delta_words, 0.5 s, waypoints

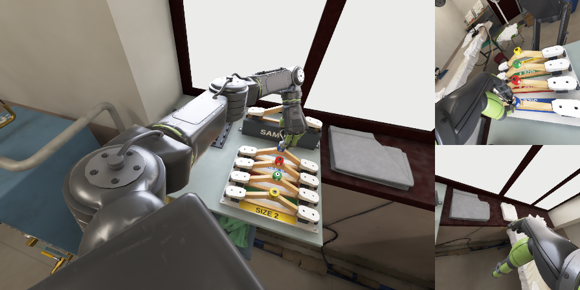R 515 241 153, 0 100 0, 81 0 59, 96, tips 15 -12 123, 21 106 124, 4 106 125, -13 107 122, -28 104 102. L 238 512 474, -2 100 -2, -16 2 99, 16, tips 15 -29 124, 24 -61 126, 6 -61 125, -10 -43 56, -21 -42 51. Base. Head 54 48. Camera 641, 0 74 67, 100 0 0

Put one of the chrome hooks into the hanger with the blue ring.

R right 0 L right 1 up 2 away 1 tipaway 0 open 12t500508500i500491500m500491500r500500501l500500500 B500500500
